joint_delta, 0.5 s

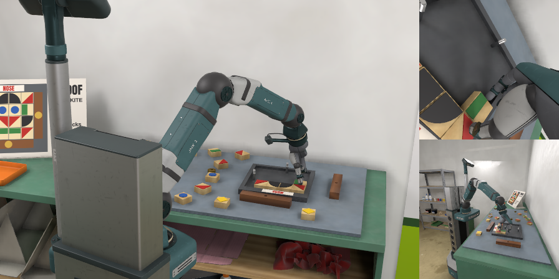R joints 17 34 84 39 -39, 641 -185 49, -22 -33 -92, 92 25 -31, 29, tips 15 16 124, 15 76 125, 6 43 74. Torso joints 489. Base. Camera -1081 -833 821, 82 47 -33, 51 -86 2

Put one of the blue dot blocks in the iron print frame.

R500500501498500501t500500500i500501501m499500500 T511 B500500500
